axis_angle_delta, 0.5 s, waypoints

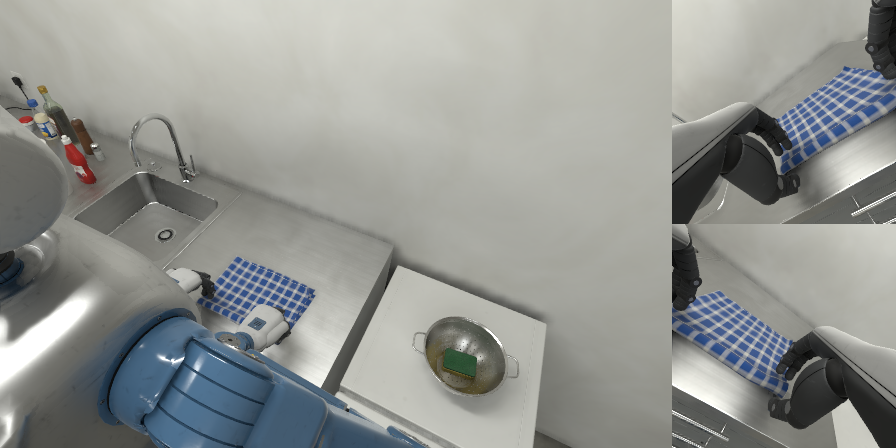R 387 -49 119, 18 1 -98, 98 0 18, 45, tips 21 33 176, 33 99 178, 9 99 178, -14 57 94, -31 55 85. L 391 204 109, 22 0 -97, -97 0 -22, 45, tips 22 -34 176, 34 -99 178, 9 -100 178, -14 -57 94, -30 -55 85. Camera -10 -437 1149, 63 29 -72, 45 -89 3

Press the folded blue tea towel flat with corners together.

right position: 4.8 -2.5 4.3; rotation: -0.03 1.00 0.00 8.1; gripper: 4.5; thumb: 0.0 0.0 0.0; index: 0.0 0.0 0.0; middle: 0.0 0.0 0.0; ring: 0.0 0.0 -0.1; little: 0.0 0.0 0.0
left position: 2.0 -0.3 4.6; rotation: -0.01 1.00 0.01 10.8; gripper: 4.4; thumb: 0.0 0.1 0.0; index: 0.0 0.0 0.0; middle: 0.0 -0.1 0.0; ring: 0.0 0.0 0.0; little: 0.1 0.0 -0.1
